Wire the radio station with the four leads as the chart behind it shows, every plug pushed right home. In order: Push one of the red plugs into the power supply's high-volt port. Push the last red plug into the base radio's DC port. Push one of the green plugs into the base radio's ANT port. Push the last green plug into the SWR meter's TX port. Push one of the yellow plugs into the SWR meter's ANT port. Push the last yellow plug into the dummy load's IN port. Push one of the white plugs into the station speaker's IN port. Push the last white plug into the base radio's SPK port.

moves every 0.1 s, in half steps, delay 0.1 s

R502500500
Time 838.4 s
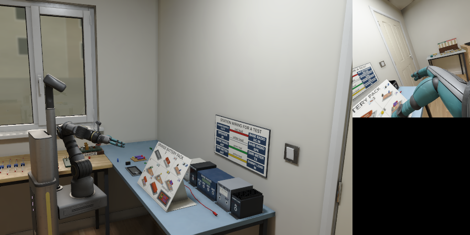C510 R429603623584539537544490411081t513490603i518589604m503590605e331604691

Rm500499500
Ri498500500m500484499
Ri496500500m500463488
Ri496500500m501452468
Ri497500500m502463463
Rm502483472
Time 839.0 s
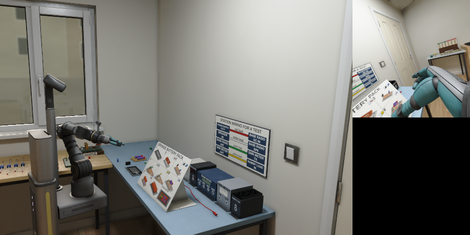C510 R428603623585539537544490410065t513490603i514589604m504546586e331604691

hold
Rm500498494
Rm500499495
R504496500
R504488500e500488500
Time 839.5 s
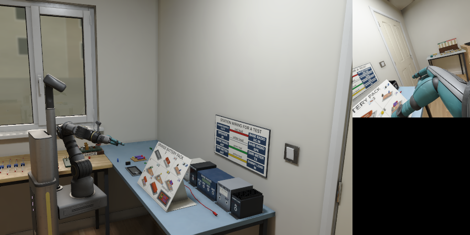C510 R428603623585539537544490410060t513489603i513589604m505536563e331604691

R504474500e500474500
R502458500e500458500
R502444500e502448500
R502434500e502442500
R502434500e502440500
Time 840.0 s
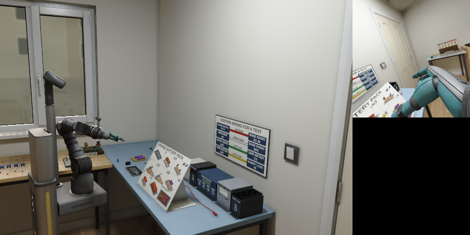C510 R429596623585539537544490410060t513489603i513589604m505536562e331598691

R502438500e500440500
R504442500e500440500
R504440500e500440500
R504438500e500440500
R502440500e500442500
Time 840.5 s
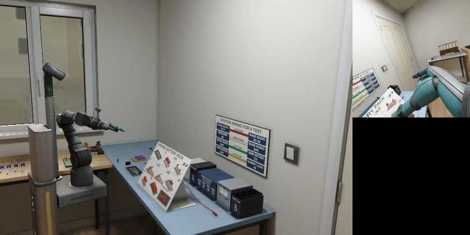C510 R429583623585539537543490410060t513489603i513589604m505536562e331587691

R502442500e500442500
R502444500e500442500
R502442500e500442500
R504444500e500442500
R504444500e500442500
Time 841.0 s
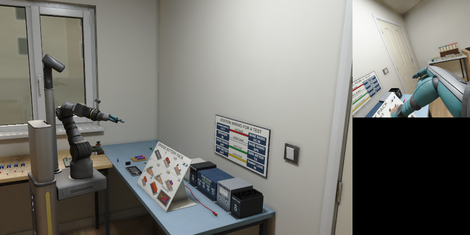C510 R428572623585539537544490410060t513489603i513589604m505536562e331575691

R504444500e500442500
R502448500e498444500
R502458500e496448500
R502474500e496464500
hold
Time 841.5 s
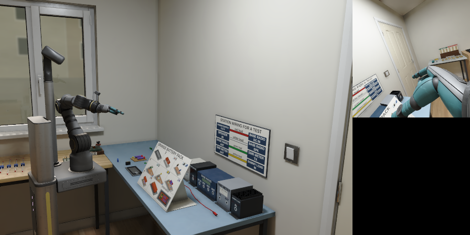C510 R428562623585539537544490411060t513489603i513589604m505536562e331564691

hold
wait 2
R504498500
Re515498511
hold
hold
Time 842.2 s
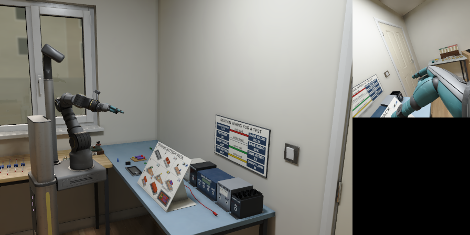C510 R429561623585539537544490411060t513489603i513589604m505536562e331561691

hold
hold
hold
B503498498
B511493494
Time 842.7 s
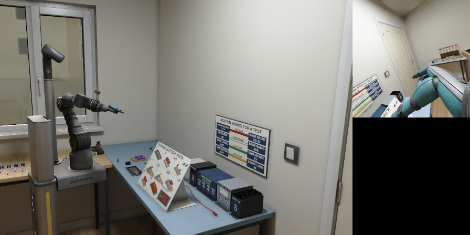C510 R429561623585539537543490410060t513489603i513589604m505536562e333561692

B523485489
B534478484
B542472480
B548468477
B552465475
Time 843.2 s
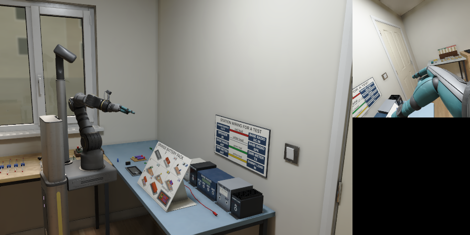C510 R446561620586539532539490408060t513489603i513589604m505536562e351561693

B553464474
B551465474
B546469477
B539474480
B531480485
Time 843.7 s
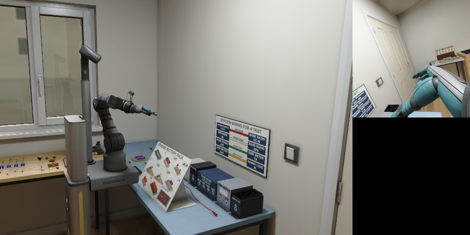C510 R475561612589539524530490405060t513489603i513589604m505536562e387561694

B521486490
hold
hold
hold
hold
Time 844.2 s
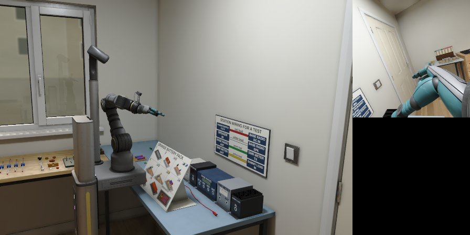C510 R482561609590539522528490404060t513489603i513589604m505536562e399561693

hold
hold
hold
R511508515492492503500t500502501i500498501
R520518532485482509500t500507501i500493501
R526528548477472512500t500510498i499489496e486506499
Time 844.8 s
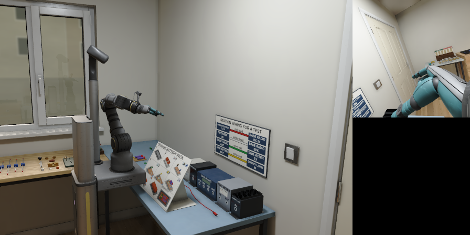C510 R482561609589539522528490405060t513490603i513589604m505536562e399561693

R530534557471468516500t500512494i500488492e492504499
R531534559469464518500i500491489e498502502
R533534559467462517500i500491488e498500496
R534534557467462517500t497499492i501490493e500496494
R532532555467462517500i501490496e499494492
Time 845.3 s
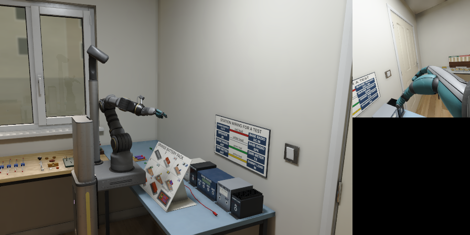C510 R487567620579553532549477416032t514508605i513571595m505536562e397562693

R532530555467462517500t499499487e503492492
R530530555467462517500t499506492i500495500e503492490
R530528553467462517500t500510495e501492486
R530528551469462518500t501511497e505490488
R528528550469462518500t500503500i501495499e507488487
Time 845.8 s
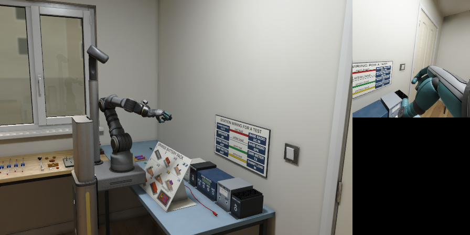C510 R492574631563569536572467439024t513512592i514560591m505536562e397561691

R528528550469462518500t501510497i503486494m500500498e509488487
R528528550467462517500t500501500i500501500m500501500e511488489
R528528550467462517500t501502500e513488489
R528526548467462517500i498508503e517488493
R528526550467462517500m500500501e519488491
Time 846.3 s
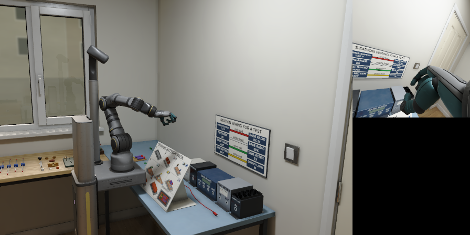C510 R496580641545583532588466467014t514520590i515556590m505537562e399559689

R528528550469462516500e521488494
R526528550469462516500e517488491
R526530550469462516500
R526530550467462515500
R526532552469462516500
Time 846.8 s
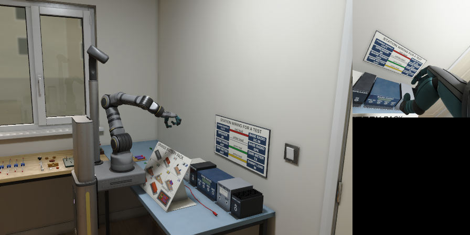C510 R501586651527594521596472498015t514520591i514559591m505537562e402556687

R524532552469460516500
R524534552469460514500
R522534552469458514500
R522536554471458512500
R520538554471458512500
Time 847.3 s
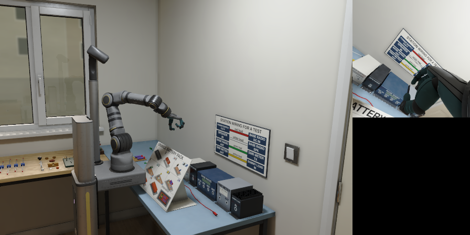C510 R505593660514599506594485529015t514520591i514559591m505537562e405553683

R520540554471458512500e525486482
R518542552473456512500e529486482
R518542552475456510500
R516542549475454510500
R514544549475454508500
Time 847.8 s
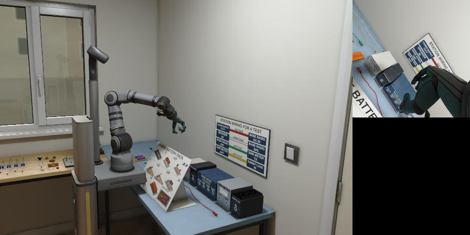C510 R508601670506599489582501557015t514520591i514559591m505537562e410551679

R512544549477454508500
R510546547477454508500
R509542543481454507500
R506532531486466505500
hold
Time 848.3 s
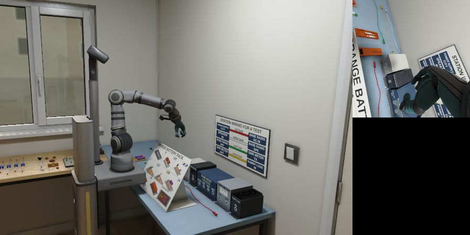C510 R510610679506597475560516578015t514520591i514559591m505537562e417548673

hold
R502502502
hold
hold
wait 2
R501514512496484502500
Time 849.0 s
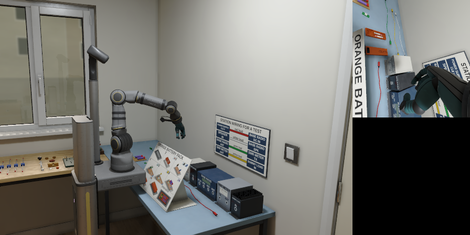C510 R510612682508596472553520583015t514520591i514559591m505537562e419548671

R502528524490470505500
R503540534485456507500
R503544536485452507500
R501546534488450505500
R497544532488450505500
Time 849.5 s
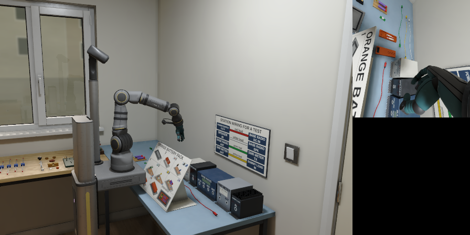C510 R511618686511594467532528590015t514520591i514559591m505537562e424547667

R496544530490448505500
R496544530490448505500
R496544528492448505500
R496542526492448505500
R494540524494448506500
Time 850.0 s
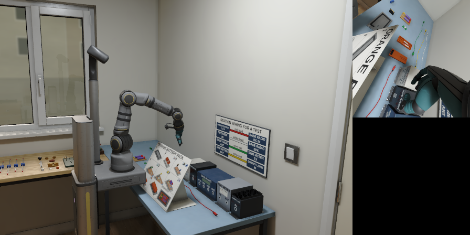C510 R510627692520592466498535594015t514520591i514559591m505537562e433547661

R492540519494448506500
R490540519494448506500e550514472
R491538517496448506500
R491538517496448506500
R491536515498448506500
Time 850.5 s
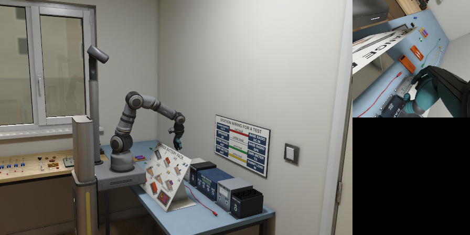C510 R509635697528591471464538585015t514520591i514559591m505537562e444549656

R491538515498448506500
R491538515498448506500
R491538513498448506500
R491536513496448506500
R491536513496448506500
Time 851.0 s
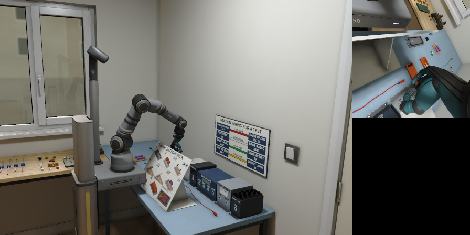C510 R507642700533592480435538566015t514520591i514559591m505537562e453554653

R491538515496448506500
R491538515498448506500
R491538515498448506500
R489540515497446508500
R489540515498448506500
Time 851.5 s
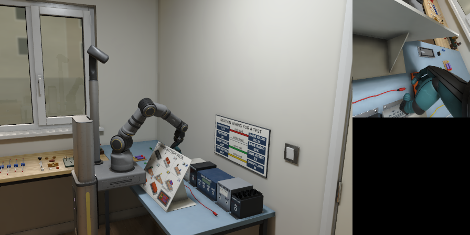C510 R505650703535593490415536538015t514520591i514559591m505537562e462559653

R489542515498448506500
R489542517498448506500
R489544517496448506500
R491546517496448506500
R488548519496448506500
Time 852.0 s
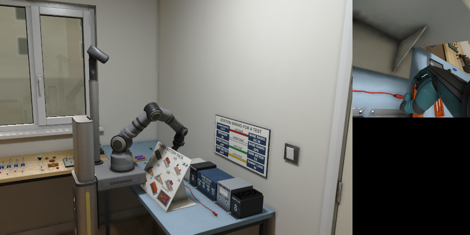C510 R503658707533594500406533504015t514520591i514559591m505537562e470565655

R488550519498448506500
R490554525498448506500
R492562531498450506500
R503570544498464504500
R510572553498478502500
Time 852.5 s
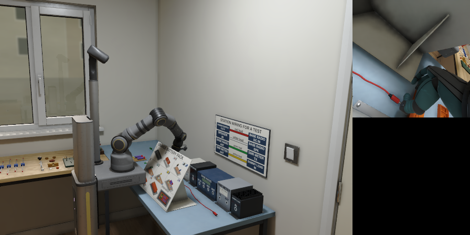C510 R500669712527596509409528471015t514520591i514559591m505537562e477574661

R510554545
R508532527500496500500
hold
hold
hold
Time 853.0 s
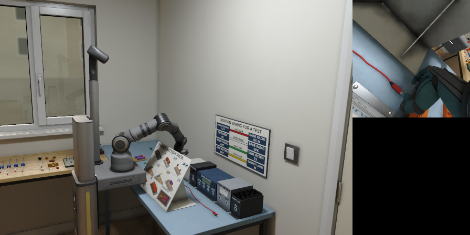C510 R502678719525596510411527464015t514520591i514559591m505537562e482583668

hold
R511520487506496502500t500501500i500499500
R520540474512494505500t500504499i500497499m500500499
R524556470512494505500t500502500i500498500m500499500
R520558474510496503500t500502499m500500499
R513544483t500503499i500497499m500500499
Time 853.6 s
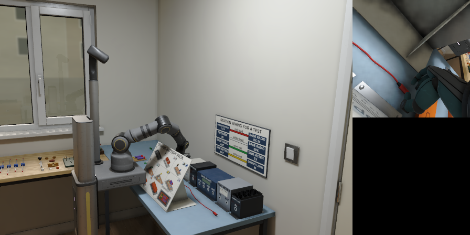C510 R504684716523596515411527463012t514522590i514557591m505536562e484586666

R507528492t500503500i500496500m500500501
R502514496i500496500m500500501
R500508498t500502501i500496501
Rt500502500i500496500
Rt500503500i500496501
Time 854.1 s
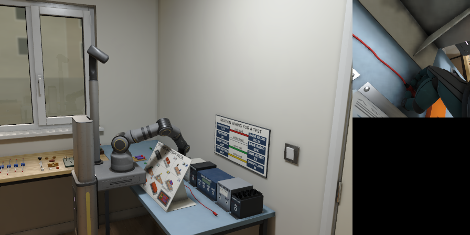C510 R505689714523596517411528463006t514525591i515552591m505536562e485589665

R502504500t500503500i500496501
Ri500496500
Rt500498500i500499500
Rt500501498i500497498m500500499
Rt501505497i501495497m500500497
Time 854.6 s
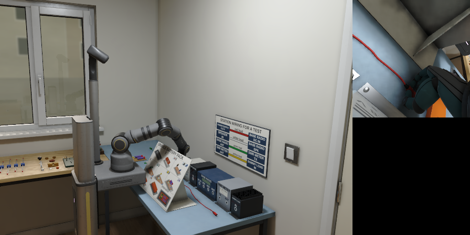C510 R505689714523596517411527463003t514527591i515549592m505536562e485589665

Rt501508496i501493496
R502500500m500500497
R502490500t501508497i502492497m500500497
R498474498
R487448493m500500497
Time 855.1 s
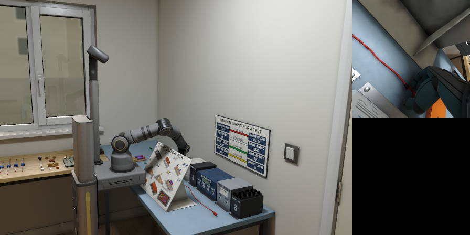C510 R506688714523596517411528463002t515527590i516548591m505536558e485589665

R473426486500504500500t501509496i501492496
R471424488502516504500
R475436492503530508500m500500498
R484452499505542512500
R492462503505548514500
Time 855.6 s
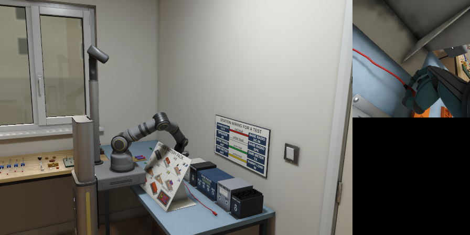C510 R501676713522596516408526472002t515528590i518548592m505537555e481580661

R496468506505550514500i499491495m500501498
R496470506505550514500
R498472504505550514500
R498472504505550514500
R500476502505552512500
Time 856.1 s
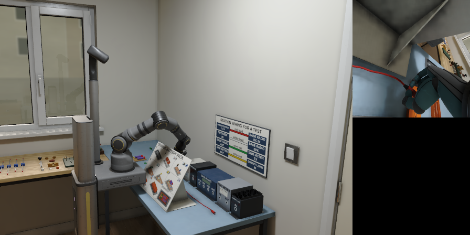C510 R500670713518598512402518506002t515528590i515548592m505538553e479577656

R502480500505552508500
R506488494504552504500
R511492491502552500500
R515500485500552498500
R520506481500552494500
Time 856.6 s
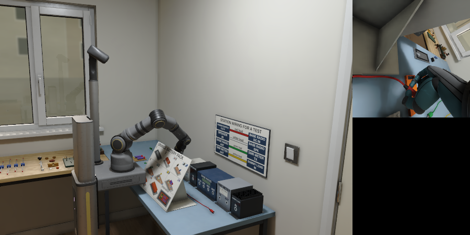C510 R501667713518598508409513540002t515528590i515548592m505538553e477574651

R524512478499552492500
R528516476497550488500
R530520474495550486500
R532522474493550485500
R532530478495550486500
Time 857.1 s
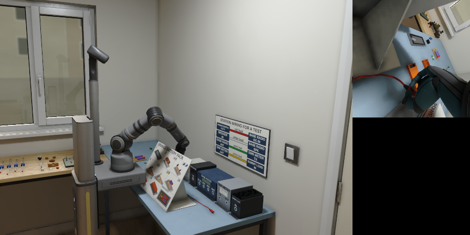C510 R506670708526597499430520569002t515528590i515548592m505538553e473570648

R533540483495548488500
R535552493497542492500
R532560503498534496500
R524550506498522498500
hold
